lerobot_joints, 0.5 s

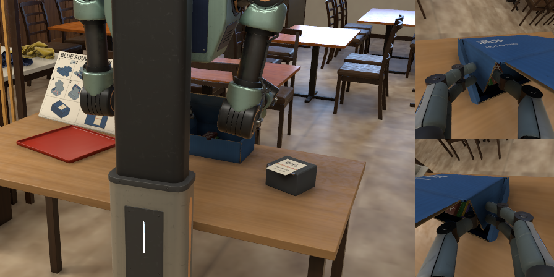R joints -14 -9 108 21 -56 71, 484 -111 132, 62 38 -69, 25 -93 -29, 0, tips 0 -9 146, 12 9 146, -12 8 147. L joints -5 -1 100 34 -64 61, 509 109 132, 51 -51 -69, -46 -84 29, 26, tips 0 21 146, 12 -22 146, -12 -21 146. Torso joints 866. Base. Camera -1302 -469 715, 91 25 -33, 27 -96 3
{"right_j1.pos": -14.2, "right_j2.pos": -8.7, "right_j3.pos": 108.4, "right_j4.pos": 20.9, "right_j5.pos": -56.4, "right_j6.pos": 71.1, "right_grip.pos": 0, "right_thumb_x.pos": 0.0, "right_thumb_y.pos": -8.9, "right_thumb_z.pos": 145.6, "right_index_x.pos": 11.5, "right_index_y.pos": 8.8, "right_index_z.pos": 146.1, "right_middle_x.pos": -11.5, "right_middle_y.pos": 7.6, "right_middle_z.pos": 146.5, "left_j1.pos": -5.1, "left_j2.pos": -1.5, "left_j3.pos": 100.4, "left_j4.pos": 33.8, "left_j5.pos": -63.6, "left_j6.pos": 61.2, "left_grip.pos": 20, "left_thumb_x.pos": 0.0, "left_thumb_y.pos": 21.2, "left_thumb_z.pos": 145.7, "left_index_x.pos": 11.5, "left_index_y.pos": -21.6, "left_index_z.pos": 146.1, "left_middle_x.pos": -11.5, "left_middle_y.pos": -21.2, "left_middle_z.pos": 146.3, "t1.pos": 866.4, "forward.pos": 0.0, "left.pos": 0.0, "turn_left.pos": 0.0}

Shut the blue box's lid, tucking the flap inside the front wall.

{"right_j1.pos": -13.9, "right_j2.pos": -8.5, "right_j3.pos": 107.8, "right_j4.pos": 21.4, "right_j5.pos": -56.6, "right_j6.pos": 70.8, "right_grip.pos": 0, "right_thumb_x.pos": 0.0, "right_thumb_y.pos": 7.0, "right_thumb_z.pos": 137.7, "right_index_x.pos": 11.5, "right_index_y.pos": -0.8, "right_index_z.pos": 142.9, "right_middle_x.pos": -11.5, "right_middle_y.pos": -4.1, "right_middle_z.pos": 141.3, "left_j1.pos": -8.3, "left_j2.pos": 0.0, "left_j3.pos": 107.4, "left_j4.pos": 34.2, "left_j5.pos": -66.6, "left_j6.pos": 63.9, "left_grip.pos": 19, "left_thumb_x.pos": 0.0, "left_thumb_y.pos": 21.4, "left_thumb_z.pos": 145.7, "left_index_x.pos": 11.5, "left_index_y.pos": -19.7, "left_index_z.pos": 146.1, "left_middle_x.pos": -11.5, "left_middle_y.pos": -20.5, "left_middle_z.pos": 146.2, "t1.pos": 866.3, "forward.pos": 0.0, "left.pos": 0.1, "turn_left.pos": 0.0}
